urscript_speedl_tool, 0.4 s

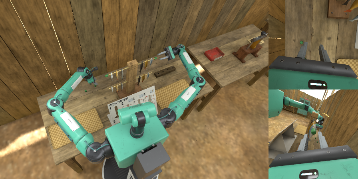R 302 1097 1053, -89 0 -46, -40 -50 77, 32. L -243 1319 923, 35 92 19, 36 5 -93, 38. Base. Camera 1481, 6 84 54, 100 -8 0

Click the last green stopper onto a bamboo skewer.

speedl(in_tool([0.000, -0.002, 0.000, 0.00, 0.00, 0.00]), a=5) # right
rq_move(181) # right
speedl(in_tool([-0.073, -0.105, 0.167, -0.05, -0.69, -0.22]), a=5) # left
rq_move(167) # left
set_base([0.000, 0.000, 0.000])
